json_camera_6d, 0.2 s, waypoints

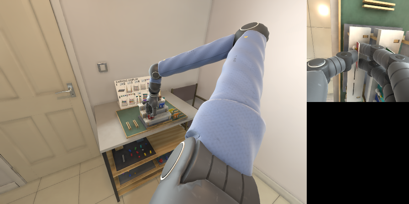R -20 92 908, -11 76 64, -46 -61 65, 0, tips 0 -9 176, 15 9 178, -15 8 177. Base. Head -62 28. Camera 653, 0 -88 -48
{"arm": {"position": [-0.020, 0.092, 0.908], "rotation": [-0.879, 0.223, -0.422, -0.464, -0.606, 0.646], "gripper": 0.000, "thumb": [0.000, -0.009, 0.176], "index": [0.015, 0.009, 0.178], "middle": [-0.015, 0.008, 0.177]}, "base": [0.000, 0.000, 0.000], "head": [-1.083, 0.495]}

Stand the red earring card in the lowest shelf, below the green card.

{"arm": {"position": [-0.016, 0.092, 0.912], "rotation": [-0.876, 0.155, -0.457, -0.444, -0.633, 0.635], "gripper": 0.000, "thumb": [0.000, 0.016, 0.162], "index": [0.015, -0.013, 0.167], "middle": [-0.015, -0.012, 0.166]}, "base": [0.000, 0.000, 0.000], "head": [-1.082, 0.495]}
